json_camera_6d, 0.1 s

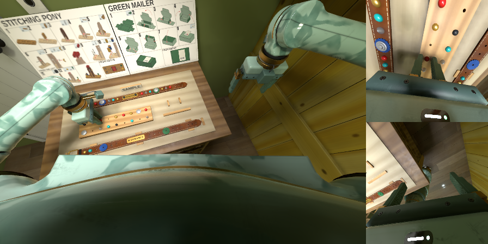R 242 -124 459, 0 41 91, 100 1 0, 110. L -390 -12 565, 0 41 91, 28 88 -39, 22. Base. Camera 1398, 0 -40 -92
{"right": {"position": [0.242, -0.124, 0.459], "rotation": [0.005, -0.910, 0.414, 1.000, 0.006, 0.000], "gripper": 0.110}, "left": {"position": [-0.390, -0.012, 0.565], "rotation": [0.961, -0.253, 0.111, 0.277, 0.876, -0.395], "gripper": 0.022}, "base": [0.000, 0.000, 0.000]}

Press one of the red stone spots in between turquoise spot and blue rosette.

{"right": {"position": [0.242, -0.124, 0.459], "rotation": [0.005, -0.910, 0.414, 1.000, 0.006, 0.000], "gripper": 0.110}, "left": {"position": [-0.390, -0.011, 0.567], "rotation": [0.961, -0.253, 0.111, 0.276, 0.877, -0.394], "gripper": 0.022}, "base": [0.000, 0.000, 0.000]}
